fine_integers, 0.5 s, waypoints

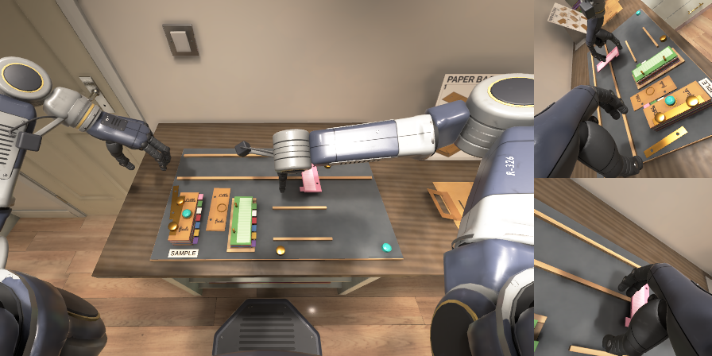R 465 -51 982, -7 1 -100, 98 -21 -7, 65, tips 16 7 124, 24 87 126, 6 87 126, -10 40 66, -21 39 59. L 440 294 1069, 0 0 -100, -9 100 0, 63, tips 15 -8 124, 24 -86 125, 7 -86 126, -10 -41 66, -21 -39 59. Base. Head 0 54. Camera 107 1 1476, 58 0 -81, 0 -100 0
46533,-5065,98151,-24059,-19422,704,6515,1552,673,12422,2399,8689,12574,625,8685,12577,-1004,4034,6628,-2117,3949,5919,44033,29397,106911,1465,-31353,-17,6299,1481,-772,12434,2394,-8580,12543,652,-8561,12550,-1030,-4076,6578,-2127,-3937,5932,0,0,0,-9,9437

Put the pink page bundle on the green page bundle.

51524,-10961,98149,-30310,-7275,1580,6521,1557,670,12423,2397,8708,12574,623,8702,12579,-1007,4034,6623,-2085,3951,5936,44007,29406,106920,1466,-31353,-11,6309,1486,-842,12431,2391,-8597,12543,649,-8577,12553,-1032,-4072,6510,-2092,-3943,5944,6,6,2,-5,9437
